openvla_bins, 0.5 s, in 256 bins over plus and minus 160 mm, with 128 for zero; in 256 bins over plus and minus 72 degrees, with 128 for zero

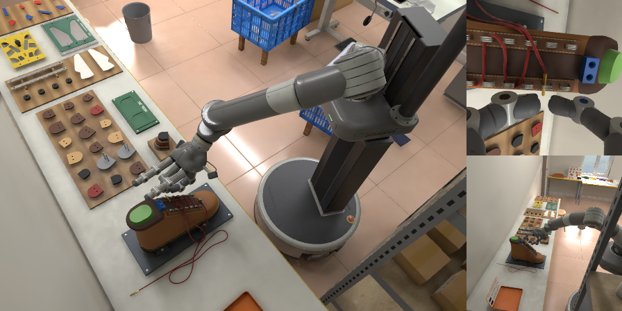R -198 111 1047, -56 79 25, -48 -6 -87, 7, tips 0 -16 157, 30 125 157, 0 14 160, -30 124 157. Base. Camera 1128, 5 -57 -82

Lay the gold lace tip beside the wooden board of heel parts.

119 138 132 123 127 120 13 128 128 128 128 128 128 128 128 128 128 128 128 128 128 128
